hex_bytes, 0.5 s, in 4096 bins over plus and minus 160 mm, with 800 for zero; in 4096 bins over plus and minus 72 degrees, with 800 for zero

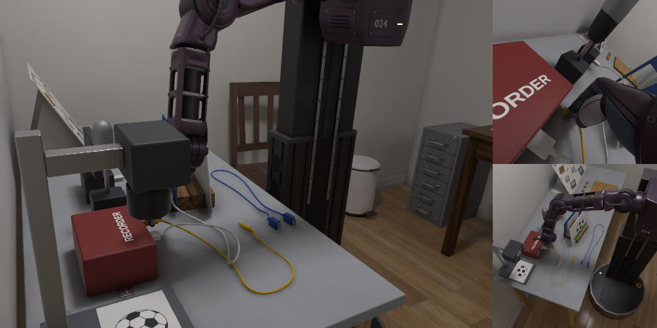R -185 398 732, -10 99 -7, -58 0 81, 5, tips 13 26 106, 14 44 106, 3 44 105, -10 40 102, -23 40 92. Base. Camera 445, 1 35 94, 100 -4 0

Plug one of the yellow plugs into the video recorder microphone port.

86580180F800800800FFF800800800800800800800800800800800800800800800800800800
